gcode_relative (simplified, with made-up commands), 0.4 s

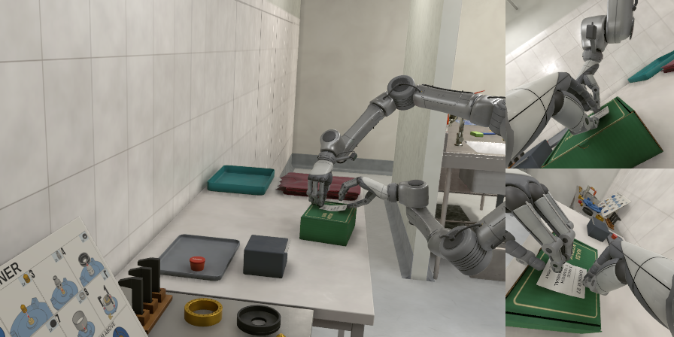R 689 -225 93, 0 11 -99, 47 88 10, 0, tips 18 48 133, 19 58 136, 5 50 133, -11 56 132. L 603 -206 111, 68 -23 -69, -66 22 -72, 21, tips 15 -32 134, 25 -69 135, 7 -69 135, -11 -70 132. Base. Camera 848 1550 626, 5 -97 -23, -100 -6 4

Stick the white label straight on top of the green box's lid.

T1 G91 G1 X-24.2 Y7.0 Z15.6 A-0.2 B0.0 C-0.5 S0.0
T2 G91 G1 X-4.0 Y32.7 Z20.7 A0.0 B0.0 C0.0 S50.5
T2 M100 (thumb) -2.9 13.4 0.0
T2 M100 (index) 0.0 -13.7 0.0
T2 M100 (middle) 0.0 -14.5 0.0
T2 M100 (ring) 0.0 -13.7 0.0
